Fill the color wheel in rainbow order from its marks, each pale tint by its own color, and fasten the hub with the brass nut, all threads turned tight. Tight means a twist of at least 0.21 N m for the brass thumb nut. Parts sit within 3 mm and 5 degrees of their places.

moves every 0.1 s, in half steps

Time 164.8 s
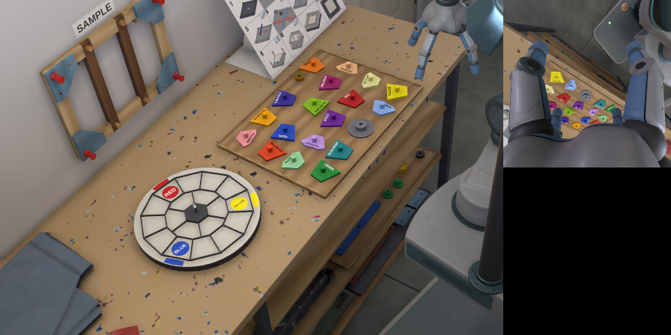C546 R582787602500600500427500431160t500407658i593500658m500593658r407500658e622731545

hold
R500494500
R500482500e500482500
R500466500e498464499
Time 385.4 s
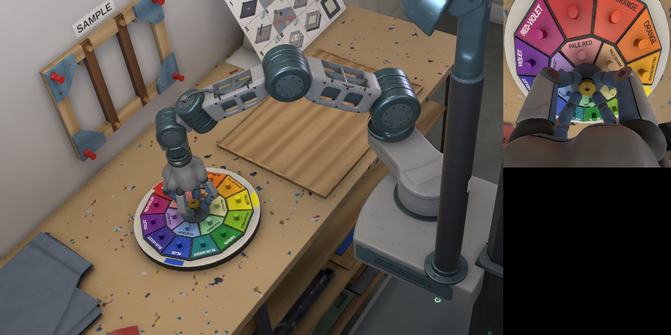C546 R419834538500600500598500478033t500475658i526500658m500526657r473500658e487745547

Ri495500500m500495500r505500500
Rt500503499i496500499m500496499r504500499
Rt500501500i498500500m500498500r502500500
R500502500i499500500r501500500
R500504500500514500500
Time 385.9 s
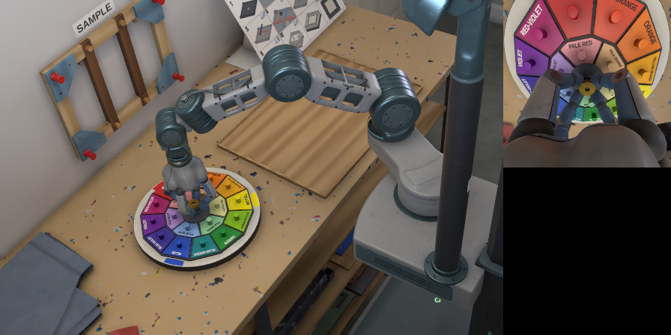C546 R419834538500600500598500478026t500478658i523500658m500523657r477500658e487745547

R500504500500542500500t500501499
R500502500500572500500m500499500
R500500500500596500500
R500498500500608500500m500498500
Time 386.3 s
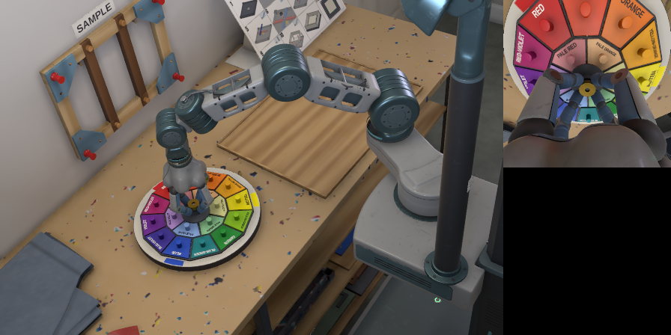C546 R419834538500600500577500436027t500478657i523500658m500523658r477500658e486744547

R500500500500614500500i498500500e502500501
R500500500500614500500i498500499m500498499
R500500500500614500500
R500500500501614498500m500497499r501500500
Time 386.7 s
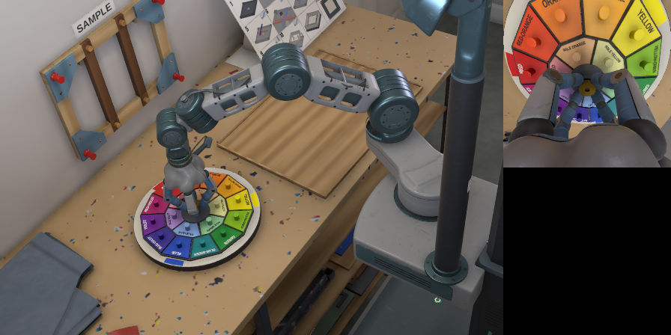C546 R419834538500600500505500400026t500478657i523500658m500523658r477500658e486744546

R500500500501614498500i497500499e498500499
R500500500500616500500m500497499
R500500500500616500500
R500500500500614500500r502500499
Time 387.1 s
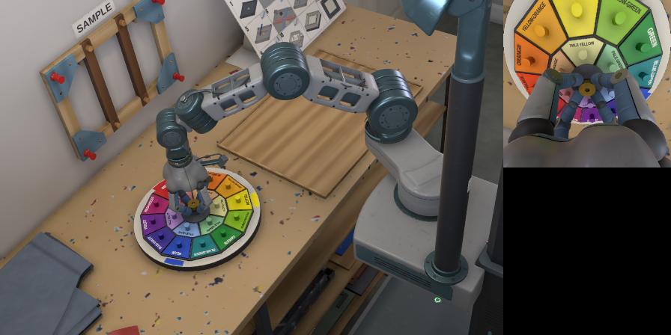C546 R419834538500600500436500423026t500477657i523500658m500523658r477500658e486743546

R500500500500614500500e502498501
R500500500500614500500
R500500500500614500500r502500499
R500500500500614500500t500502500i497500498m500497498
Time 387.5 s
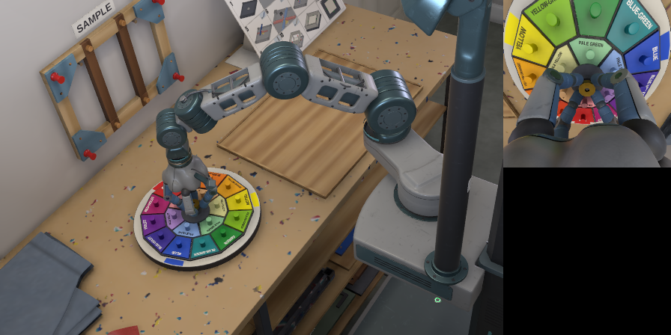C546 R419834538500600500400500506026t500477657i523500658m500522658r477500658e486742546

R500500500500614500500e502498501
R500500500500614500500
R500500500500616500500r503500499
R500500500500616500500
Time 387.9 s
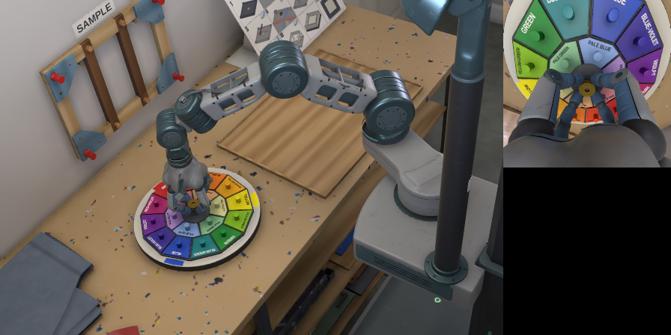C546 R419834538500600500437500578026t500478658i522500657m500523657r477500658e485741546

R500498500500614500500i497500499e502498501
R500498500500614500500t500502499
R500500500500614500500m500496499
R500500500502614501500i496500499
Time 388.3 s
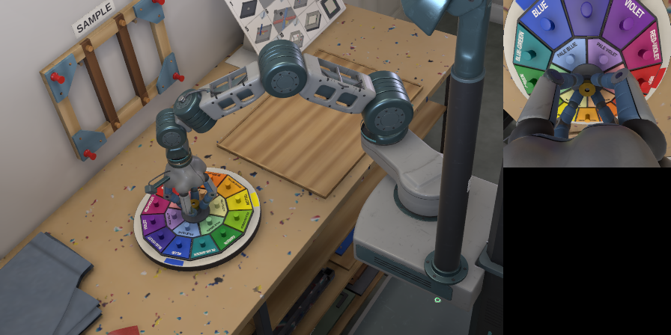C546 R419835538500600500516500599026t500478658i523500657m500523657r477500658e485741546

R500498500502614501500e499500497
R500498500500608500500
R500500500500594500500
R500500500500566500500
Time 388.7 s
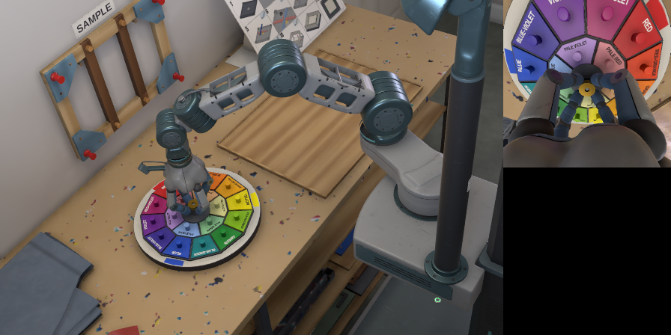C546 R419834538500600500580500560026t500478658i522500658m500522658r477500658e485740545

R500498500500532500500
hold
hold
R500496500t500496499i502500499m500502499r498500499
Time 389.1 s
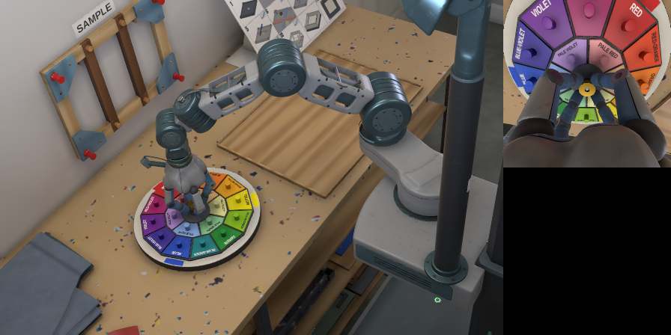C546 R419834538500600500588500548026t500478658i522500658m500523658r477500658e485740545

R500494500500494500500t500494498i504500499m500503498r496500498
R500496500500472500500t500493499i505500499m500504499r495500499
R500500500500442500500t500497501i504500500m500504500
R500500500500412500500i503500501m500503501r497500501
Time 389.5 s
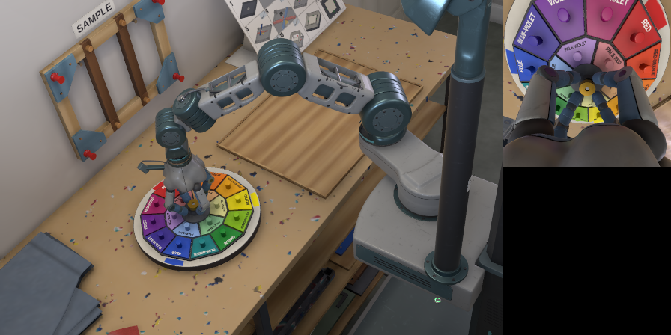C546 R419834538500600500570500571037t500471657i527500657m500527657r473500657e485740545

R500500500500392500500r499500501e504506501
R502500501500384500500
R500500500500382500500
R500500500500382500500
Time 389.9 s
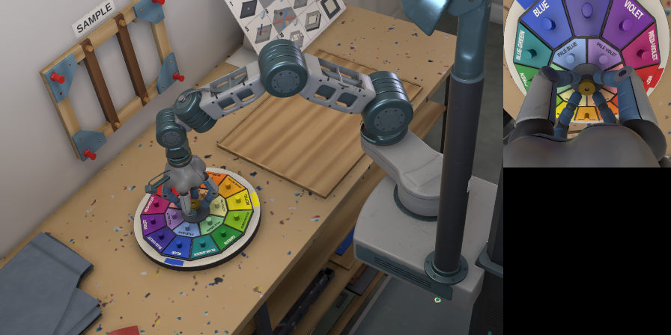C546 R419834538500600500504500600037t500472658i528500658m500528657r472500657e485740545

R500500500498380499500e503508505
R500500500498380499500
R500500500500382500500
R500500500500382500500
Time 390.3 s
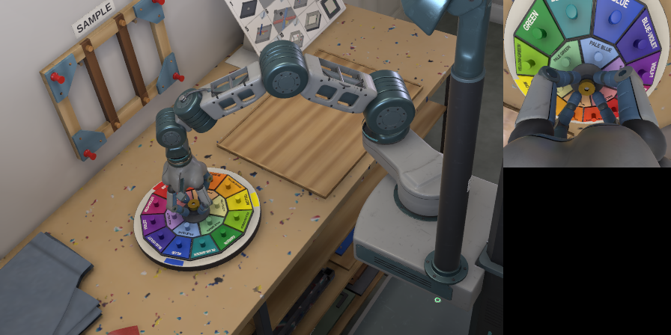C546 R419834538500600500419500559037t500472658i528500658m500528657r472500657e486742546

R500500500500382500500e501510503
R501500503500382500500
R502500501500382500500
R499500497500382500500
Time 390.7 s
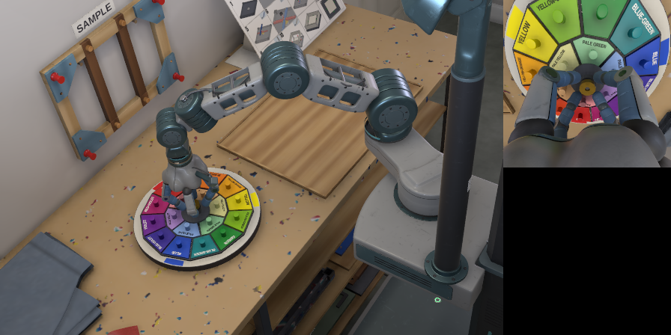C546 R419834538500600500403500477037t500472658i528500658m500528657r472500657e486743546

R498500499500380500500
R500500500500380500500e502508501
R500500500500382500500
R500500500500382500500
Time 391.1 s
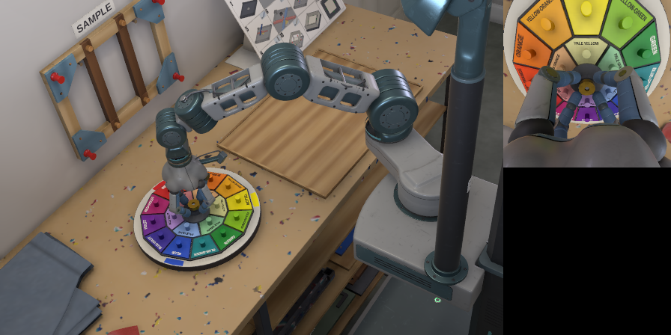C546 R419834538500600500445500416037t500472658i528500658m500528657r472500657e486744546

R500500500500382500500
R502500501500382500500
R502500501500382500500e504504501
R500500500500382500500
